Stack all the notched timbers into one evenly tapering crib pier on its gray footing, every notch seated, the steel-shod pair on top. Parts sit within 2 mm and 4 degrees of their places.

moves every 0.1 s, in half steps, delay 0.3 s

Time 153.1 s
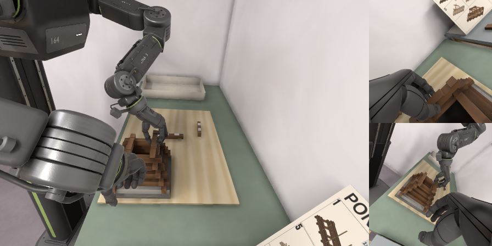C531 R479578312500600500512500599028t513519605i518560606m503559605r489560602l477561592e410507289 L486597378500600500400500503013t513474605i517448606m503448605r489449603l477452592e479519445

L494516506
L496518506
L498518504
L498516502
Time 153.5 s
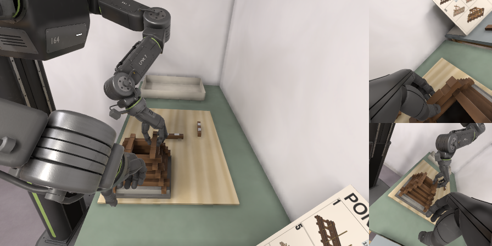C531 R479578312500600500512500599028t513519605i518560606m503559605r489560602l477561592e410507289 L486598379503600499400503503013t513474605i517448606m503448605r489449603l477452592e479520445

hold
hold
Lt499496499r501502499
hold
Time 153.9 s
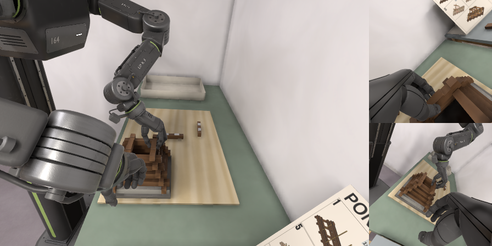C531 R479578312500600500512500599028t513519605i518560606m503559605r489560602l477561592e410507289 L486601379503600499400503503013t513474605i517448606m503448605r489449603l477452592e478522445

hold
Lt500498499i500501499r500501500
Lt501500500i500499500r499500500
Lt500501500m500499500r500499500l500499500
Lt500502500i500498500m500498500r500498500l500498500
L496496504t500502500i500498500m500497500r500497500l500497500
L496490504t500503500i500497500m500496500r500496500l500496500
L500468508t500506500i500493500m500493500r500491500l499489500e508470500
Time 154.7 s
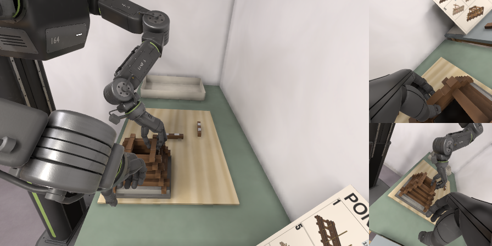C531 R479578312500600500512500599028t513519605i518560606m503559605r489560602l477561592e410507289 L486601379503600499400503503015t513475605i517446606m503447605r489449603l477451592e478522445

L505448516t500502500i500498500m500498501r500496500l500493500e514448505
L527446552t500503500i500498500m500498501r500496500l500492500e525442546
L549458589e530440576
L567482622502500502500m500499500e530450608
